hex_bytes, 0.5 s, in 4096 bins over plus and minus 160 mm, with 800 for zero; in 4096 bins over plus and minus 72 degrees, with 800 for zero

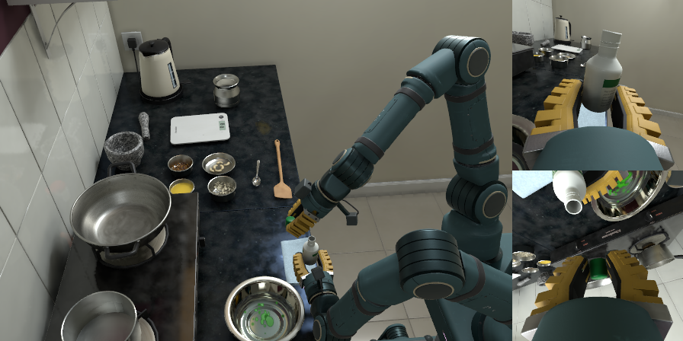R 75 809 710, -59 81 -5, -13 -15 -98, 22. L 118 938 706, -17 0 99, 99 0 17, 35. Camera 1073, -1 67 74, 100 2 0

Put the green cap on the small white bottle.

ADB79A7E283F8166EAD12800800800800800800F66
